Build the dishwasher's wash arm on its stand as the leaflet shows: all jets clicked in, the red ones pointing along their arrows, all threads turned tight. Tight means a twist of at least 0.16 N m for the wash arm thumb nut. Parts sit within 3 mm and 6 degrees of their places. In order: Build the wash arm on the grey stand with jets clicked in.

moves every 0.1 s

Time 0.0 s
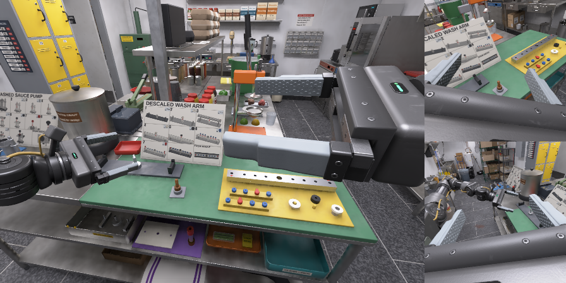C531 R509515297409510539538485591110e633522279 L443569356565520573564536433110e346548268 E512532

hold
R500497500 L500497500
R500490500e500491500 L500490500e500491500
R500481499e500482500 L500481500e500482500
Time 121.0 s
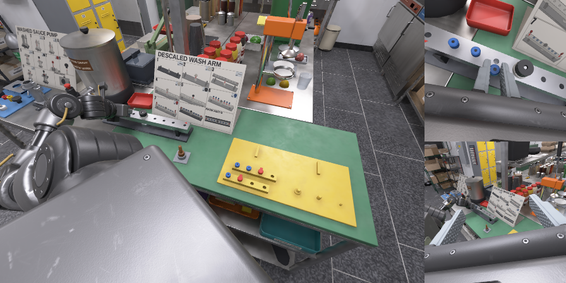C548 R550509281453510588586485548110e636517190 L409630413509567573599500487017e386600304 E550549

hold
hold
hold
L502501508
L504502516
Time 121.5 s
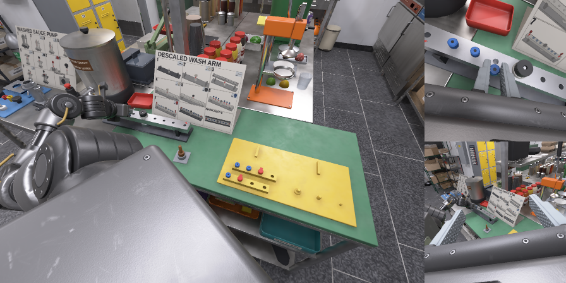C548 R550509281453510588586485548110e636517190 L409630414510567573599500487017e386600305 E550549

L505505518
L503508514
L502510508
L501510503e507509500
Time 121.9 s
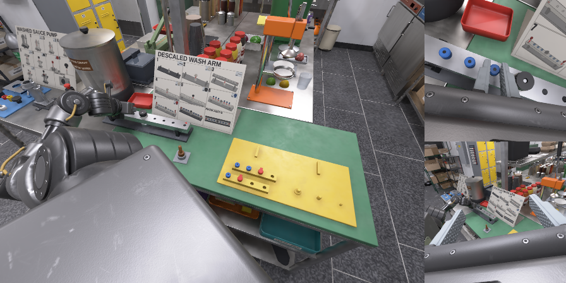C548 R550509281453511588586485548110e636517190 L411633419510568573599500487017e388601310 E550549

L500510499
L500510499
L500510500
L500513499
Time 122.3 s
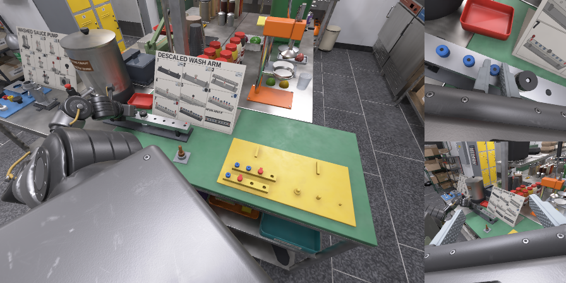C548 R550510281453510588586485548110e636517191 L411635420509566574599500487017e390604310 E550549

L500514500
L500513500
hold
hold
L500508500
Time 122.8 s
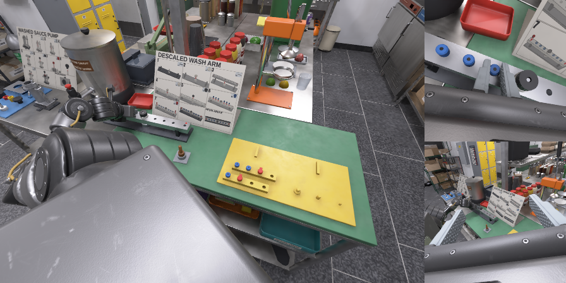C548 R550510281453510588586485548110e636517191 L411636421509565575599500487017e390605310 E550549

L500504500
L500499500
L500496500
L500495500
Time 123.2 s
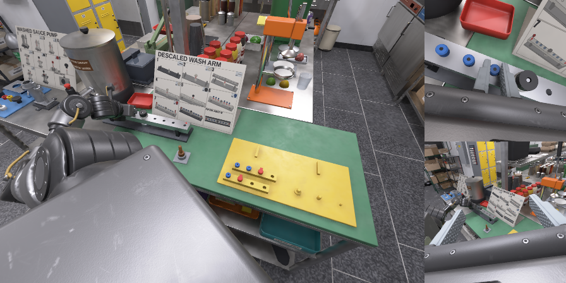C548 R550509281453511588586485548110e636517190 L411635419509568573599500487017e389603309 E550549

hold
hold
hold
hold
L501496499501500500515
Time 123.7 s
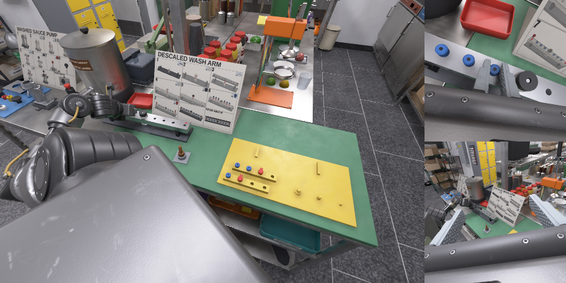C548 R550509281453511588586485548110e636517190 L411635419509568573599500487017e389602310 E550549

hold
hold
hold
L500496499
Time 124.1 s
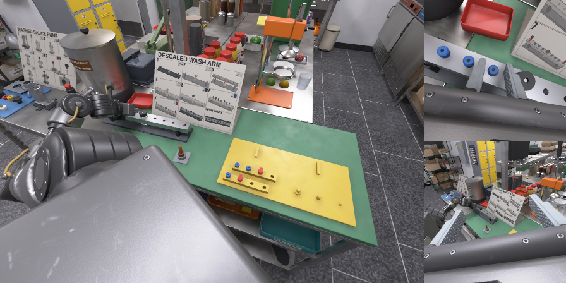C548 R550510281453510588586485548110e636517191 L411634420509567573599500487032e389602310 E550549

L500488500
L508479497500504500500
L524475492500510500500
L540479486499517500500
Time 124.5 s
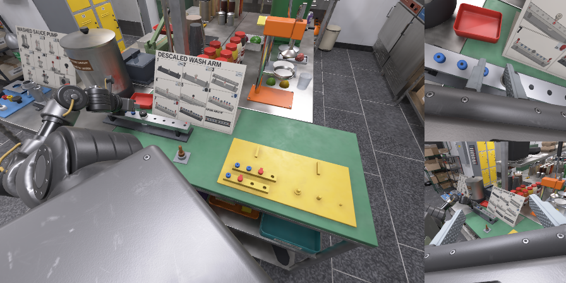C548 R550509281453510588586485548110e636517190 L417626418516567572598500479032e387598311 E550549

L552487483499522500500
L558496480499524500500e502499507
L559500480499525500500
L560501480499525500500
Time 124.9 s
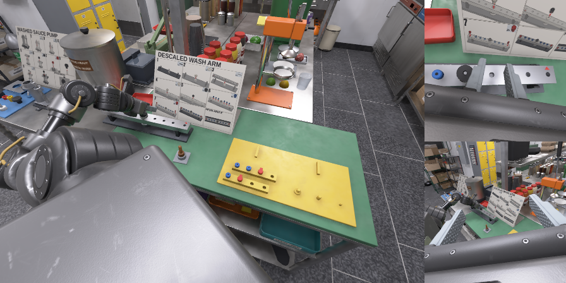C548 R550510281453510588586485548110e636517190 L440624410538568563586501448032e387597315 E550549

L560500479499526500500
L560500478500525499500
L560501477500525500500
L559502477499524500500
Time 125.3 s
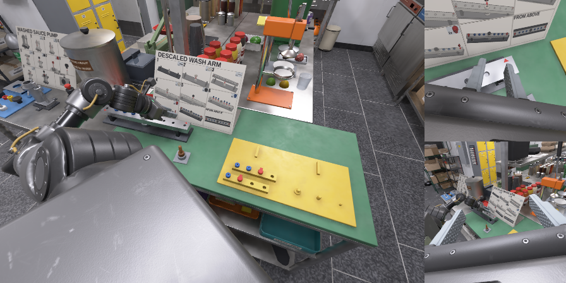C548 R550510281453510588586485548110e636517190 L463624401556569547563501423032e389595322 E550549

L558501477499524500500
L557502475500523500500
L556503474500522500500
L556503472500522499500
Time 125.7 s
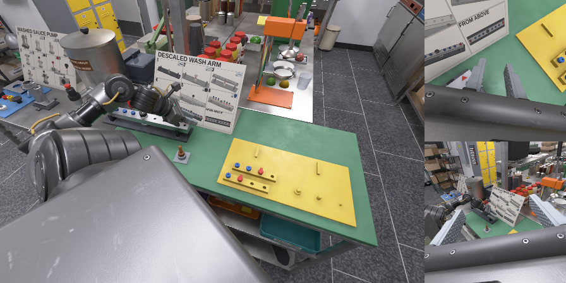C548 R550510281453511588586485548110e636517190 L486625391567569527537501407032e394592333 E550549

L555504471499521499500
L553505470499519500500
L551507468500518500500e525498529
L549508466500516499500e527506523
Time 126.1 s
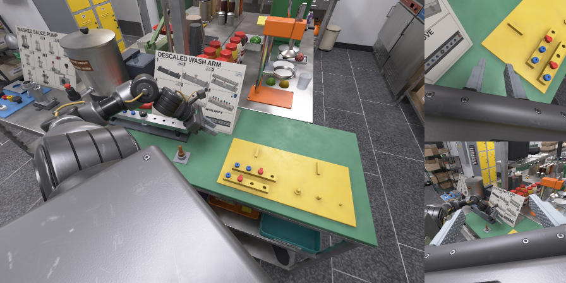C548 R550509281453511588586485548110e636516190 L507628379572569508512500401032e402589345 E550549

L547510463500514499500
L545511461500511499500
L542513459500509499500
L541513458500508499500
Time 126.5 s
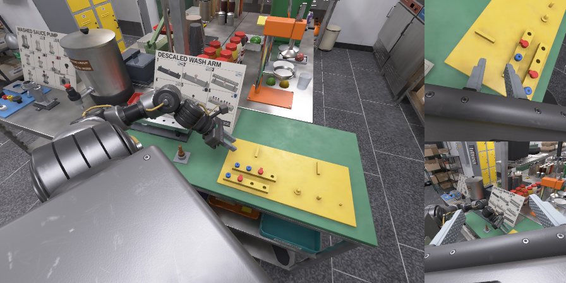C548 R550510281453511588586485548110e636517190 L525632363573569498497500400032e414596351 E550549

L539514459500507499500
L534514464500506499500
L525514473500505499500e526526493
L515511484
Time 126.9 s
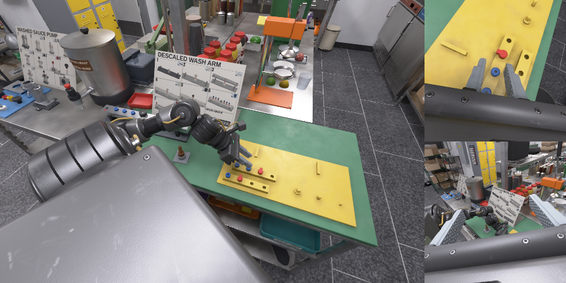C548 R550510281453510588586485548110e636517190 L537638350573568492489500401032e427607351 E550549

hold
hold
L499499500
hold
L500501500
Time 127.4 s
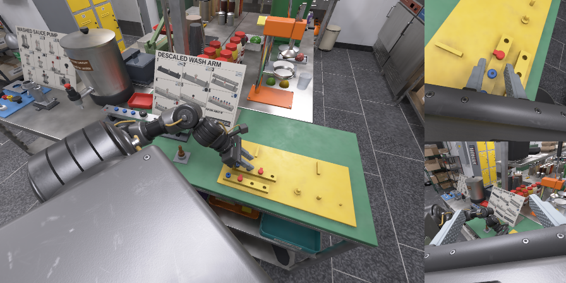C548 R550509281453510588586485548110e636517190 L538639349573568492489500401032e429609349 E550549

L500508500
L500514499
L500517499
L500516500
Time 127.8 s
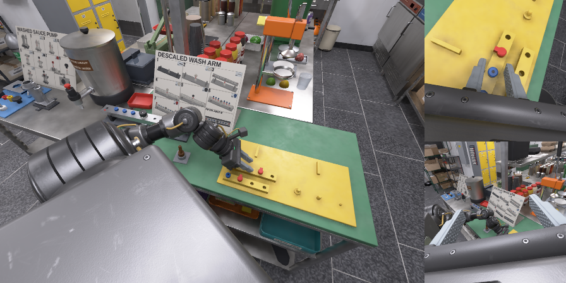C548 R550509281453510588586485548110e636517190 L538643349573568492489500401032e428612347 E550549

L500510500
hold
hold
L500500500500501500468
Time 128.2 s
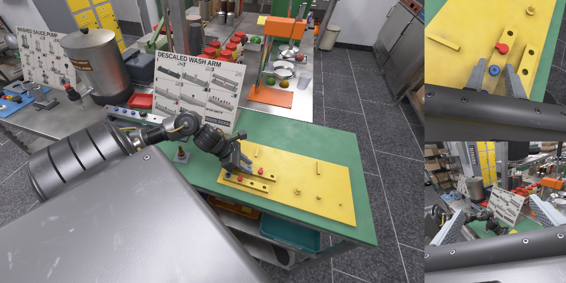C548 R550509281453510588586485548110e636517190 L538646349573568492489500401032e428613345 E550549

hold
L500500500500500500500
hold
L500498499
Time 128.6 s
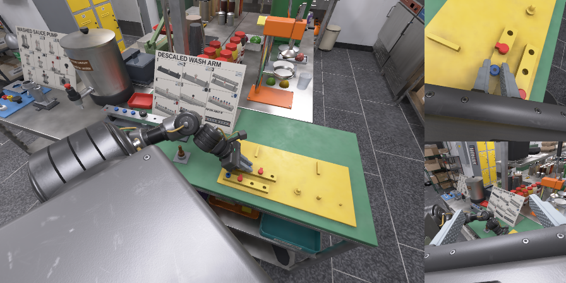C548 R550509281453510588586485548110e636517190 L538646349573568492489500401018e428613345 E550549

L499491500
L497483504500499500500
L490478518500494500500
L482478532500489500500
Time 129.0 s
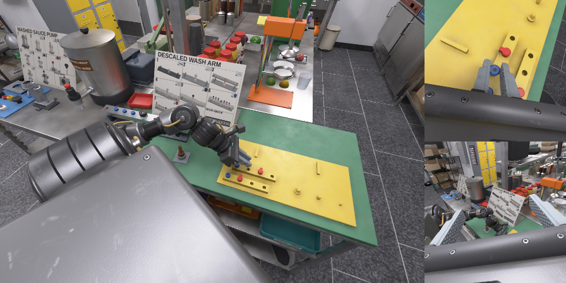C548 R550509281453510588586485548110e636517190 L535639353573568496494500400018e426609348 E550549

L475482543500485500500e475479504
L470485548500483499500e473481498
L466487549500482499500
L463488546500481500500
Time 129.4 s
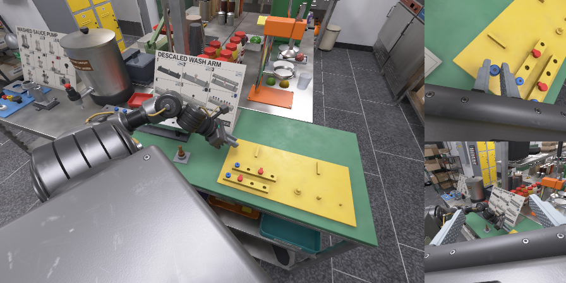C548 R550509281453510588586485548110e636517190 L523633372573567512517499401018e416601349 E550549

L459489543500480500500
L456491539501480500500e471488483
L452493535501479500500e472495477
L449494530501479500500
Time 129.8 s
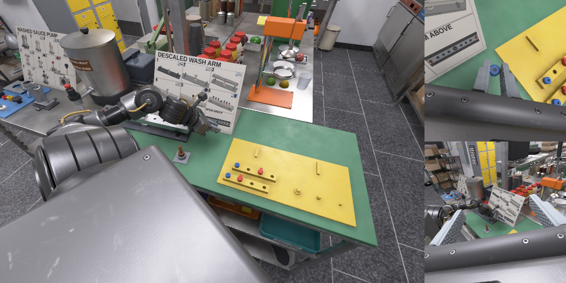C548 R550510281453510588586485548110e636517190 L505630388567567532544500410018e404595343 E550549

L446495527500478500500
L444496523500478501500
L442498519500479501500
L442499515500479501500
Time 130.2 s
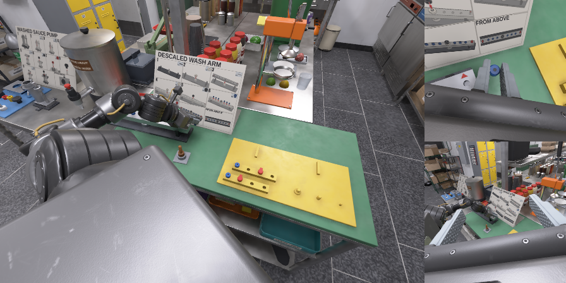C548 R550510281453510588586485548110e636517190 L482628397555567550568500426018e394594331 E550549

L440501512500479500500
L440501510500479501500
L439501510500479501500
L440501510500480501500
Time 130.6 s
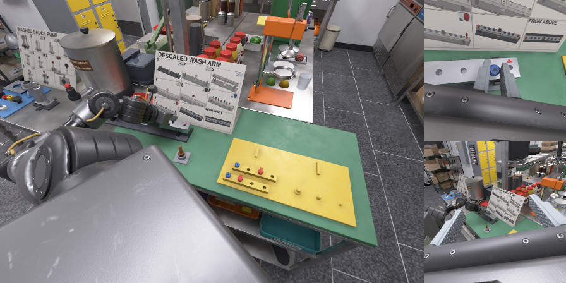C548 R550509281453510588586485548110e636517190 L458628401538567563586500449018e387596318 E550549

L440502509500480500500
L443503509500481500500
L454505507499484500500
L468507504499489501500
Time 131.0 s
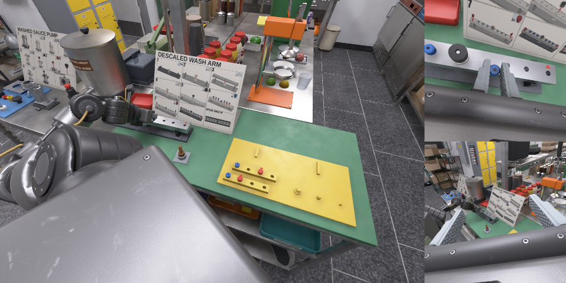C548 R550509281453510588586485548110e636517190 L437629405523568570595499470018e385596309 E550549

L484506502500494501500
hold
L500501500
hold
hold
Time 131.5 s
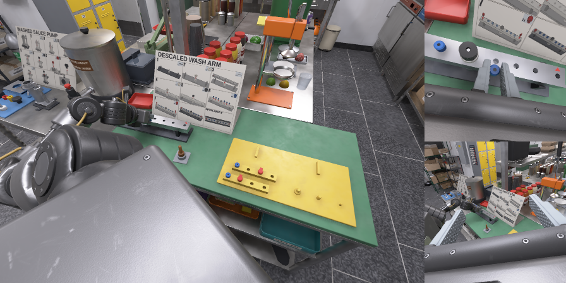C548 R550510281453510588586485548110e636517190 L434630405520568571596500473018e384597307 E550549

L503501508
L507502515
L508504518
L506507514
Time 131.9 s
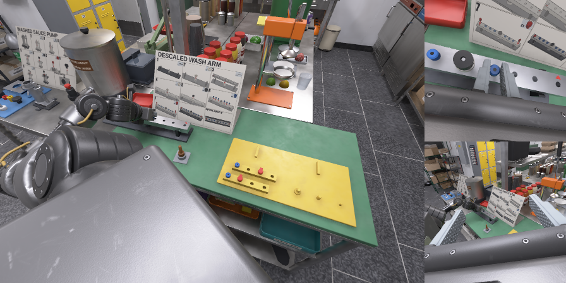C548 R550510281453510588586485548110e636517190 L437631410520568571596500473018e386598311 E550549

L503510507
L501511502
L500510499
L500510499
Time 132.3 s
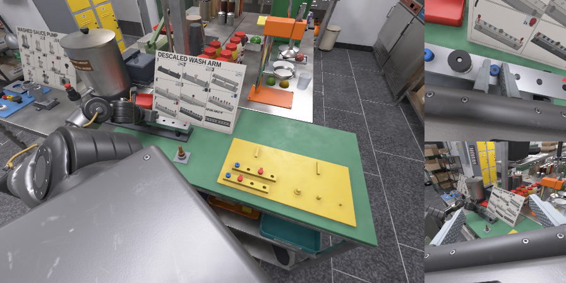C548 R550509281453510588586485548110e636517191 L437635412520567571596500473018e388600312 E550549

L500510500
L500512500
L500513500
hold
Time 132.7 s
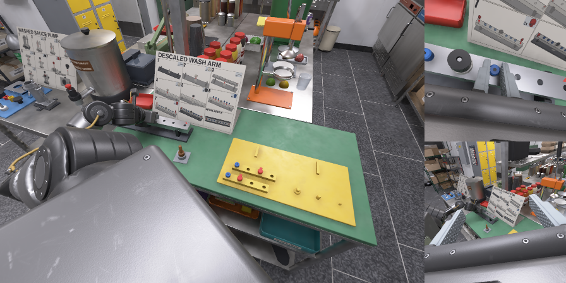C548 R550510281453510588586485548110e636517191 L437636413520566573596500474018e389602311 E550549

hold
L500508499
L500504499
L500499499
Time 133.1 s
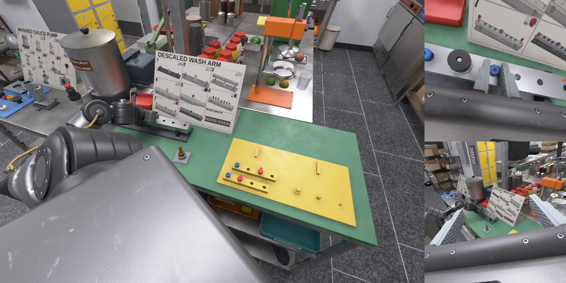C548 R550510281453510588586485548110e636517190 L437636412520567572596500473018e388601311 E550549

L500496499
L500495499
hold
hold
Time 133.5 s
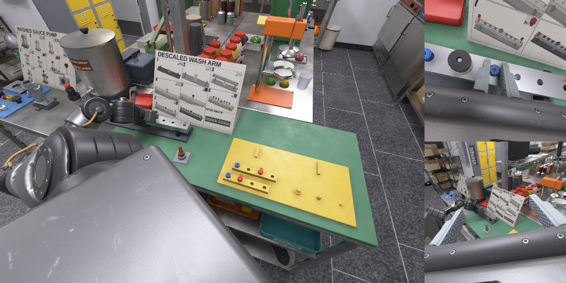C548 R550509281453511588586485548110e636517190 L437635411520568570596500473018e388600311 E550549

L501496500501500500514
hold
hold
hold
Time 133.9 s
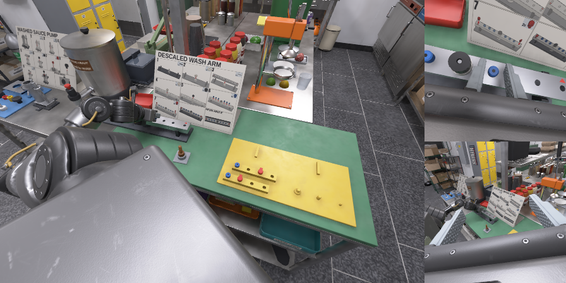C548 R550509281453510588586485548110e636517191 L437634412520567571596500473032e388600312 E550549

L500500499
L500492499
L503484498500502500500
L515483494500508500500
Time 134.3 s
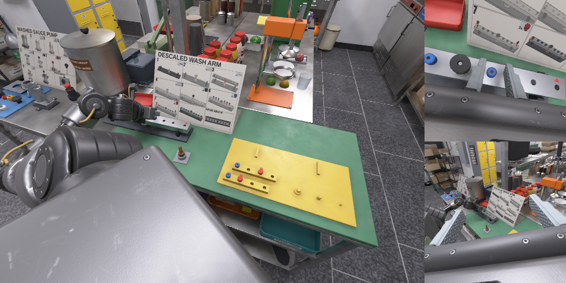C548 R550510281453511588586485548110e636517190 L438630411521567571596500471032e387598313 E550549

L527488490499514500500
L535494488499518500500e501496510
L538498487500519500500
L539500486500519500500
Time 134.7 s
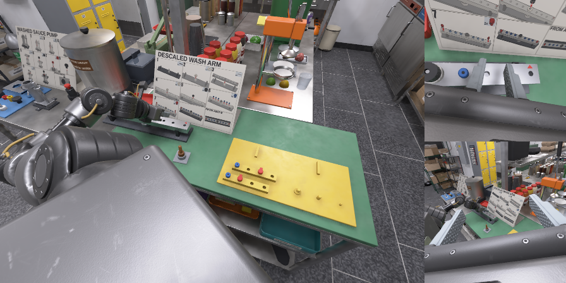C548 R550509281453510588586485548110e636517190 L452628406537568563586500449032e387595316 E550549

L539500485500520500500
L539500484499520500500
L539500484500520500500
L540500484500520500500
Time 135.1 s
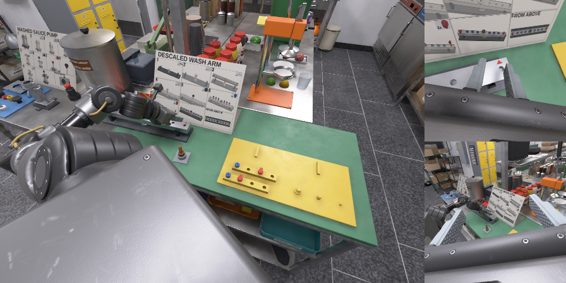C548 R550509281453510588586485548110e636517190 L468628400553568551569500427032e388594322 E550549

L540501483500521500500
L540501482499520500500
L540501481499520500500
L540501479500520500500
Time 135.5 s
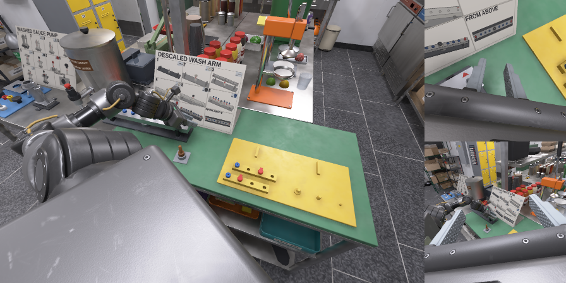C548 R550509281453511588586485548110e636517190 L483628393563569536549500413032e392591331 E550549

L540502478500520499500
L542502476500520499500
L543503474500520500500
L545504470500520500500
